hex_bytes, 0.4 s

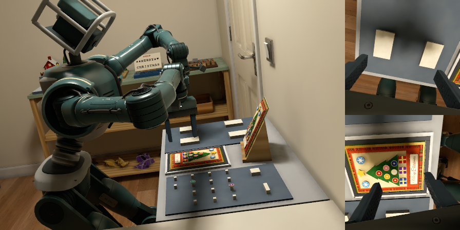R -34 439 1164, -1 100 2, -98 -1 -18, 70. L -11 412 1408, -1 100 0, 0 0 -100, 110. Base. Camera 535, -4 30 95, 99 15 0

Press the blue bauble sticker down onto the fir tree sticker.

75185D64E8038021D0000800800800800800800011800800800
